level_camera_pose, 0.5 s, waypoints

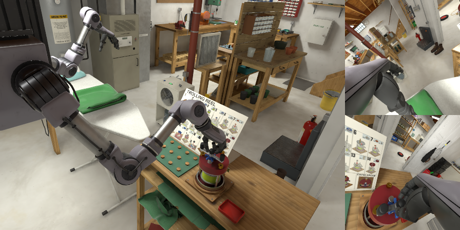R 209 594 743, 0 100 2, 100 0 4, 20, tips 15 29 124, 22 65 125, 5 65 126, -11 40 66, -27 38 59. L -368 389 1426, 0 100 0, -73 0 -68, 96, tips 15 12 123, 26 -105 124, 5 -106 125, -16 -106 122, -40 -102 103. Base. Camera 805, 4 51 86, 100 -7 0
R552649436500600502600500504020t500500500i500500500m500500500r500500500l500500500 L408597607500600500427500432096t500500500i500500500m500500500r500500500l500500500 B500500500

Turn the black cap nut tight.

R552649436500600500587501550025t500497500i500502500m500502499l500500501 L408597606500600500427500432096
